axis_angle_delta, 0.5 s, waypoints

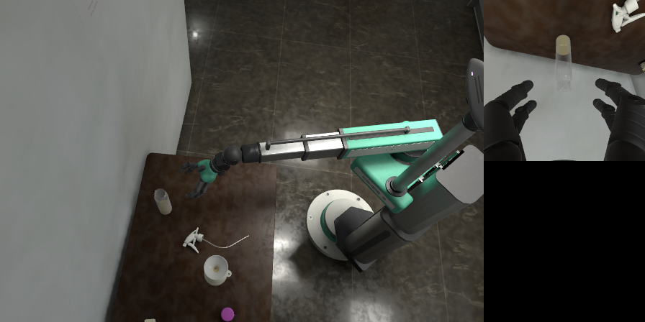R 491 831 245, 27 70 -66, -93 36 0, 96, tips 18 -56 147, 18 56 146, -18 56 146, -18 -56 146. Camera -42 1083 1667, 30 -31 -90, -62 -79 6

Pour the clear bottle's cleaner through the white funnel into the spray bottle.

position: 0.0 0.0 -5.4; rotation: 0.93 -0.36 0.01 0.9; thumb: 0.0 0.0 0.0; index: 0.0 0.0 0.0; middle: 0.0 0.0 0.0; ring: 0.0 0.0 0.0
